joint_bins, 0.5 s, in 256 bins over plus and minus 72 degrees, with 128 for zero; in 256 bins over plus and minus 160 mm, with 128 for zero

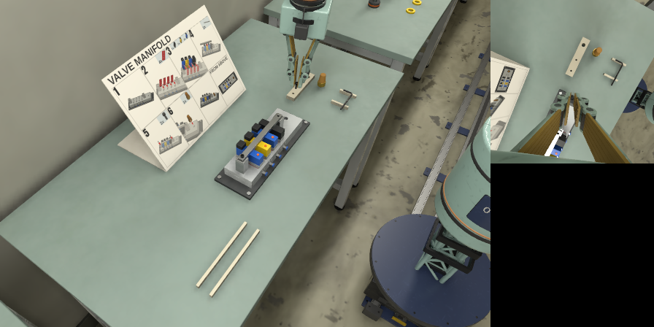R joints 80 30 116 -1 34 -97, 136 -653 1018, -1 0 -100, -31 95 0, 9. Torso joints 151. Camera 969 -280 1733, -52 -35 -78, -56 83 0

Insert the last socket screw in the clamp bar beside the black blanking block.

118 127 125 129 133 64 0 128
